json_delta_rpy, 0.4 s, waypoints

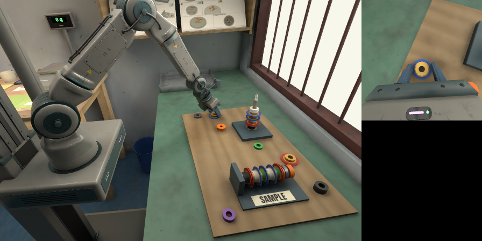R 602 320 28, 44 26 -86, 51 -86 0, 50. Base. Camera 414 -494 521, 1 84 -54, 100 -6 -7

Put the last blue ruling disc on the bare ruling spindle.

{"arm": {"position": {"x": -0.4, "y": 0.2, "z": -0.7}, "grip": 0.00}, "base": {"forward": 0.1, "left": 0.0, "turn_left": 0.0}}
